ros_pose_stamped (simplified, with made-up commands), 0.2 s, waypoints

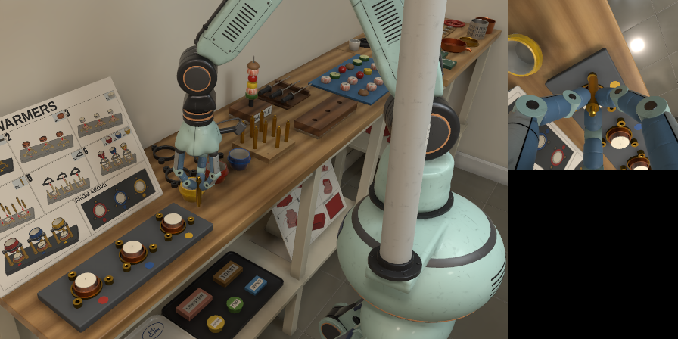R 335 219 125, 0 -1 -100, -49 87 -1, 7, tips 0 -12 146, 10 6 146, -10 6 145. Base. Camera -229 873 737, 45 -70 -55, -81 -58 6
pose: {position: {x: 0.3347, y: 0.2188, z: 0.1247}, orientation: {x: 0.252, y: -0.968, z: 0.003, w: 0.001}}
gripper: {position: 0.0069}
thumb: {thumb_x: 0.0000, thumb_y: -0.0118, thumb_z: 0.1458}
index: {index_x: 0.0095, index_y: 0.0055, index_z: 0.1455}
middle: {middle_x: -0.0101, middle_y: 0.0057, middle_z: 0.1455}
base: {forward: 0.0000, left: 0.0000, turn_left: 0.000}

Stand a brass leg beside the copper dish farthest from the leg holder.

pose: {position: {x: 0.3355, y: 0.2733, z: 0.1257}, orientation: {x: 0.252, y: -0.968, z: -0.002, w: 0.001}}
gripper: {position: 0.0000}
thumb: {thumb_x: 0.0000, thumb_y: -0.0029, thumb_z: 0.1414}
index: {index_x: -0.0012, index_y: -0.0008, index_z: 0.1386}
middle: {middle_x: 0.0017, middle_y: -0.0010, middle_z: 0.1389}
base: {forward: 0.0001, left: 0.0001, turn_left: 0.000}
